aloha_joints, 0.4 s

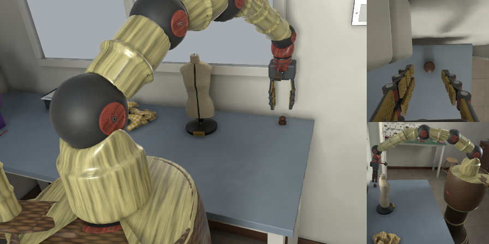R joints 29 63 16 44 3 49 -17, 774 -391 94, 14 -3 -99, -23 -97 0, 53. Torso joints 304. Base. Camera -430 -268 692, 86 20 -48, 16 -98 -11
[0.499, 1.092, 0.276, 0.775, 0.053, 0.859, -0.297, 0.40, 0.304, 0.000, 0.000, 0.000]

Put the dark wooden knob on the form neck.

[0.502, 1.148, 0.275, 0.743, 0.055, 0.836, -0.302, 0.40, 0.304, 0.000, 0.000, 0.000]
